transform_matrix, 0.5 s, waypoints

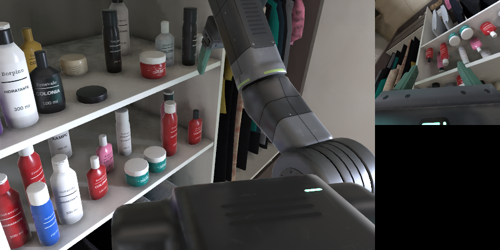R 311 365 1560, 20 38 -90, -89 46 0, 84. Camera -272 -6 1796, 68 54 -50, 63 -77 3
matrix: -0.418 -0.886 0.202 0.311 -0.801 0.464 0.377 0.365 -0.428 -0.004 -0.904 1.560; gripper: 0.084

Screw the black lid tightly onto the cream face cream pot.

matrix: 0.001 -1.000 -0.001 0.214 -0.744 -0.001 0.668 0.484 -0.668 0.000 -0.744 1.615
